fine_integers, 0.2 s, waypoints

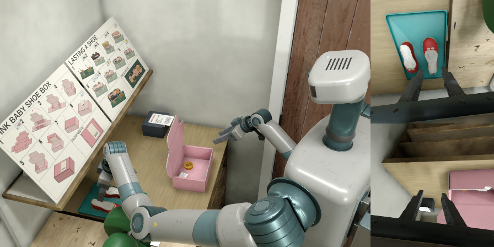R 659 -348 986, 71 15 -68, -20 98 0, 50. L 820 204 981, 30 17 -94, -49 87 0, 50. Base. Camera -138 740 2159, 53 -57 -63, -75 -66 -4
65863,-34755,98632,-2297,23154,1038,5031,81981,20394,98120,-7026,27074,1235,5016,0,0,0

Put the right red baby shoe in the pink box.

65848,-34820,98629,-2220,23180,944,5031,82749,20838,94505,-7029,27075,1234,6416,-65,-52,-2
